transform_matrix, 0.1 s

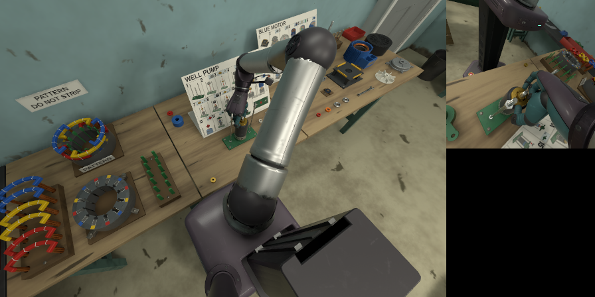R 394 -211 125, -14 -9 -99, -54 84 0, 25, tips 16 19 107, 16 74 108, 6 44 65, -10 43 57, -22 41 52. Base. Head -31 60. Camera -1 118 779, 43 -25 -87, -51 -86 0
matrix: -0.831 -0.539 -0.138 0.394 -0.532 0.842 -0.085 -0.211 0.162 0.003 -0.987 0.125; gripper: 0.025; thumb: 0.016 0.019 0.107; index: 0.016 0.074 0.108; middle: 0.006 0.044 0.065; ring: -0.010 0.043 0.057; little: -0.022 0.041 0.052
base: 0.000 0.000 0.000
head: -0.535 1.051

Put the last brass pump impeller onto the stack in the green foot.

gripper: 0.029; thumb: 0.014 0.016 0.106; index: 0.016 0.077 0.108; ring: -0.011 0.043 0.057; little: -0.021 0.041 0.052
